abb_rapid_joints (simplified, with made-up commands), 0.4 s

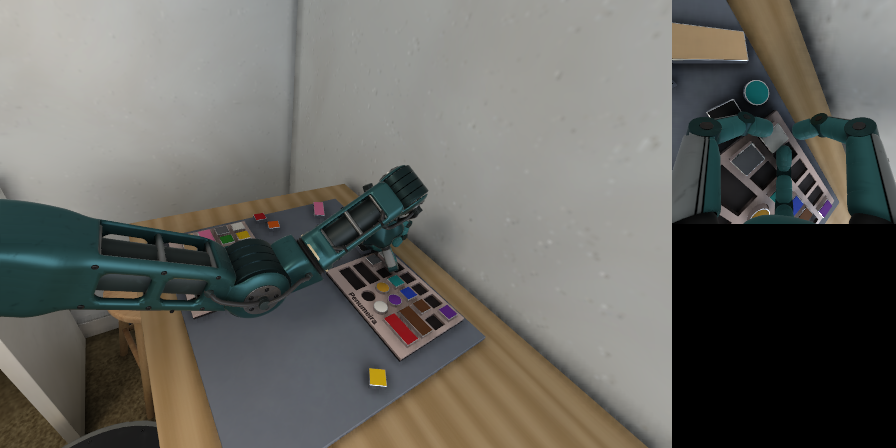R joints 2 55 66 37 -110 60, 714 53 30, 55 4 -83, 49 -83 28, 28, tips 0 -23 137, 17 10 135, -21 12 138. Torso joints 474. Base. Camera 283 -324 476, 47 66 -58, 86 -50 12
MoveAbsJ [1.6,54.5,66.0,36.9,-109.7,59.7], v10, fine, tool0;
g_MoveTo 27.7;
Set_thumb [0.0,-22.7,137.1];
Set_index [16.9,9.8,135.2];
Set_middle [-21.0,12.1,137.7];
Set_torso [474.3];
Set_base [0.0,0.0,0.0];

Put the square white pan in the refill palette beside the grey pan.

MoveAbsJ [1.5,54.4,65.9,36.9,-109.5,59.6], v10, fine, tool0;
g_MoveTo 13.2;
Set_thumb [0.0,-21.7,136.1];
Set_index [17.0,9.4,135.2];
Set_middle [-18.0,11.1,136.6];
